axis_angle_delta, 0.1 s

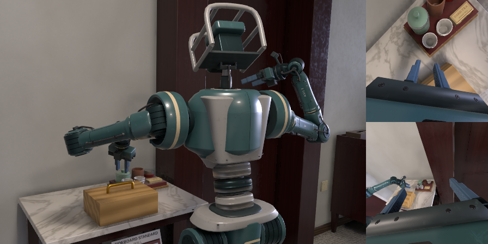R 293 -322 537, 82 46 -35, 45 -89 -10, 110. L 544 182 141, 36 -13 -92, -72 -66 -19, 33. Base. Camera -924 697 582, 86 -48 -14, -49 -87 2

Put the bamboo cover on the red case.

right position: 0.0 0.0 0.0
left position: -3.7 1.4 0.8; rotation: 0.39 -0.06 -0.92 9.8
base: 0.0 0.0 0.0
